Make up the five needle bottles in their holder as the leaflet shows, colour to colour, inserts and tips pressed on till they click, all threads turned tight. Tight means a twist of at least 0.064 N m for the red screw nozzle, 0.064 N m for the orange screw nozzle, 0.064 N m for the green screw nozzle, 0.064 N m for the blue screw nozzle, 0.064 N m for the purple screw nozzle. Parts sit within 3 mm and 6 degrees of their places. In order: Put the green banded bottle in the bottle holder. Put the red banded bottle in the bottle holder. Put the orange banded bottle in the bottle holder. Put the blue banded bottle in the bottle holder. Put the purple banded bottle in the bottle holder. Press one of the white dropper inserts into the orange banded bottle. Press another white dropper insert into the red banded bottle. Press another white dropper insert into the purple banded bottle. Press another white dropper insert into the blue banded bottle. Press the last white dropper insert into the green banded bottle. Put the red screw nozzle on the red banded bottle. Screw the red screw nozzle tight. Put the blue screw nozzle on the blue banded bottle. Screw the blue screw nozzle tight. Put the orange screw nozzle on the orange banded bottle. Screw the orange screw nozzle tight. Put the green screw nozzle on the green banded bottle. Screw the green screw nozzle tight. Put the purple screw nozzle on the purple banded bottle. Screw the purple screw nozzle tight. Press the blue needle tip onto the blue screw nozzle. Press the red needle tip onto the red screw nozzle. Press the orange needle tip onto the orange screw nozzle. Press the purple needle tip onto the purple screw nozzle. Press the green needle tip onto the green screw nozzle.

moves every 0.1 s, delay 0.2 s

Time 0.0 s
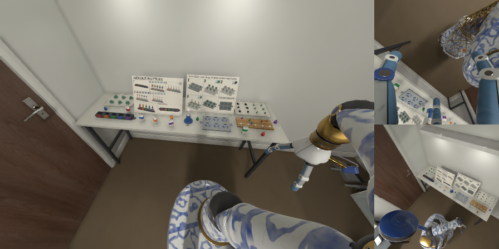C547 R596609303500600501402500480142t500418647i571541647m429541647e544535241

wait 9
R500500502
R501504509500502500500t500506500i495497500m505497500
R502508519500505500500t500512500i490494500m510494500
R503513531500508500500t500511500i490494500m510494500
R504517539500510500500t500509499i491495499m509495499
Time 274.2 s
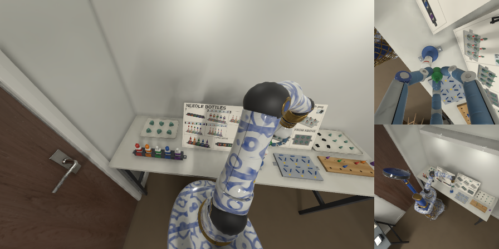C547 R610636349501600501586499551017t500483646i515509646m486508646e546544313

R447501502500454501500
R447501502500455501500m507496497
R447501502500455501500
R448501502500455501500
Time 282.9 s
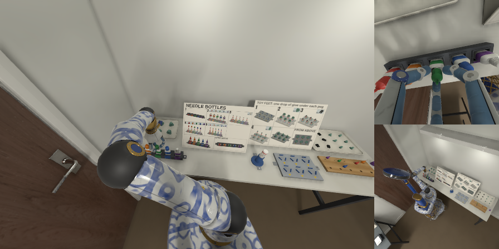C547 R454654356500600500575500434028t500478647i519511647m481511647e467559283

R500499500499446501500
R500499500499446500500
R500499500500446500500
R500499500500446501500
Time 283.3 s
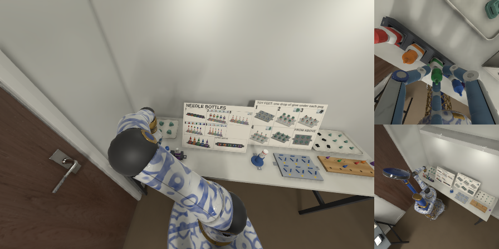C547 R454654356500600500599500512028t500478647i519511647m481511647e473554287

R500500500500446501500
R501500500500446501500
R501499500499446500500e511495508
R500499500499446500500
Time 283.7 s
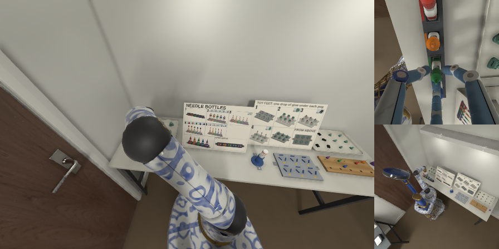C547 R454654356500600501548499588028t500478647i519511647m481511647e481549293

R499500500500446501500
R500499500500446501500
R501500500499446500500
R500500500499446500500
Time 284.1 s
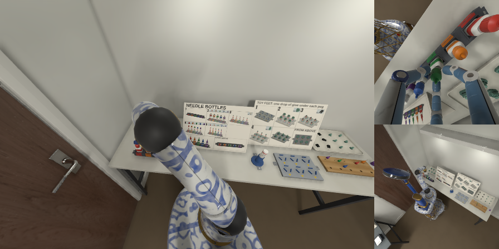C547 R455654356500600501477499597028t500478647i519511647m481511647e485548296

R500499500500446501500e509497507
R501499500500447501500
R500500500500446501500
R500500500499446501500
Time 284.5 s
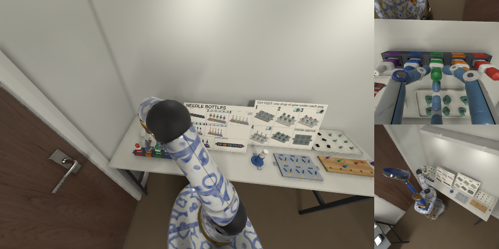C547 R455654357500600501412500548028t500478647i519511647m481511647e490546300

R501499500499446500500
R500499500500446501500
R500500500500446501500e508499506
R500500500500446501500
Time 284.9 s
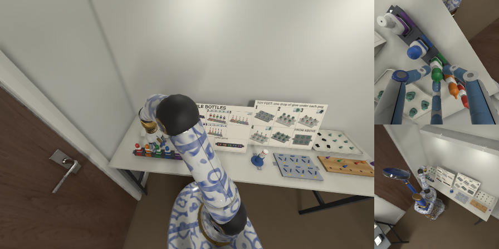C547 R455654357500600500410500457028t500478647i519511647m481511647e496545305

R500500500500446501500
R501499500500446501500
R500499500500446501500
R500499500500446501500e508501506
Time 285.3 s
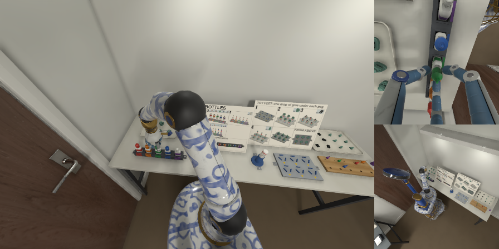C547 R455654357500600500461500408028t500478647i519511647m481511647e499545307

R500500500500446501500
R500499500500450501500t500504500i497498500m504498500e513502511
R500499501500470501500t500506500i495497500m506497500
R501500501500490501500t500506500
